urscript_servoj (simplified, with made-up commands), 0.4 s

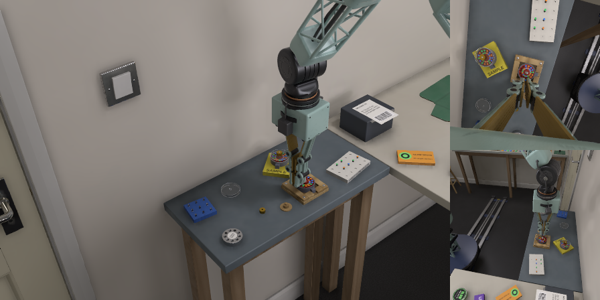R joints 8 52 91 1 36 -104, 887 -114 62, 1 1 -100, -100 -9 -1, 3. Torso joints 161. Camera 69 636 990, 67 -43 -60, -58 -81 -7
servoj([0.1357, 0.9159, 1.5807, 0.0187, 0.6344, -1.8136])
rq_move(250)
set_torso([0.161])

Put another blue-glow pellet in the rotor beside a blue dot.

servoj([0.1328, 0.9311, 1.5725, -0.0023, 0.6379, -1.7875])
rq_move(255)
